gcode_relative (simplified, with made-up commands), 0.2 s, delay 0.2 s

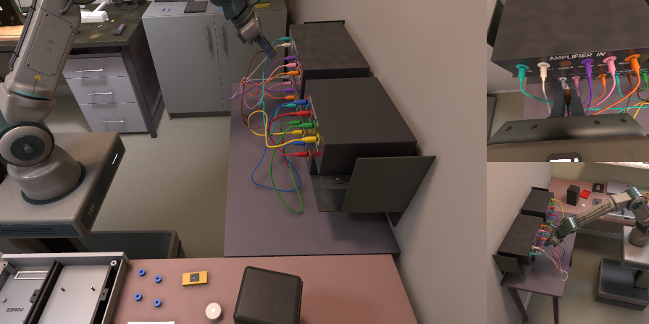R 671 347 1022, 59 1 -80, 2 -100 0, 11. Base. Camera 617 -540 1427, -4 71 -70, 100 1 -4

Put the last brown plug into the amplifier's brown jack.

G91 G1 X11.3 Y0.0 Z-0.3 A-0.1 B0.2 C0.0 S0.1
